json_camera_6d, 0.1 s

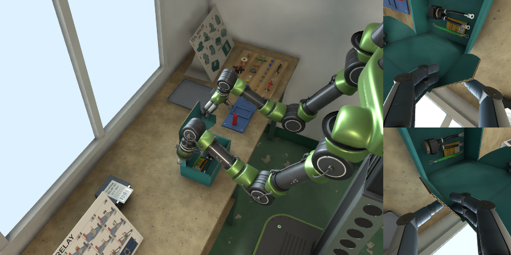R 70 -57 1720, -52 74 43, -44 20 -87, 11, tips 0 -14 141, 12 13 143, -12 16 144. L -37 103 1577, -10 12 99, -33 93 -15, 33, tips 0 27 145, 12 -23 146, -12 -23 146. Base. Camera 2243, 0 -67 -75
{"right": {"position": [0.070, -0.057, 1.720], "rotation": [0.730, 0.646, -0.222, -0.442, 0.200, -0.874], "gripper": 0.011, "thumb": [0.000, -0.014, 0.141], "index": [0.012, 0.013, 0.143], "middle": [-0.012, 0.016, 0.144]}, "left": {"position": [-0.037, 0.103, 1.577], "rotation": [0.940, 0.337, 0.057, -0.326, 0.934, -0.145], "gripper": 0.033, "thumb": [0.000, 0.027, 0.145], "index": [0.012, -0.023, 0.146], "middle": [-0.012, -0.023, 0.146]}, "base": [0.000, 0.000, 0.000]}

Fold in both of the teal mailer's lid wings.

{"right": {"position": [0.068, -0.052, 1.718], "rotation": [0.740, 0.660, -0.128, -0.431, 0.319, -0.844], "gripper": 0.010, "thumb": [0.000, -0.012, 0.143], "index": [0.012, 0.013, 0.144], "middle": [-0.012, 0.015, 0.145]}, "left": {"position": [-0.033, 0.101, 1.582], "rotation": [0.904, 0.418, 0.092, -0.388, 0.890, -0.240], "gripper": 0.006, "thumb": [0.000, 0.008, 0.139], "index": [0.012, -0.010, 0.142], "middle": [-0.012, -0.012, 0.143]}, "base": [0.000, 0.000, 0.000]}
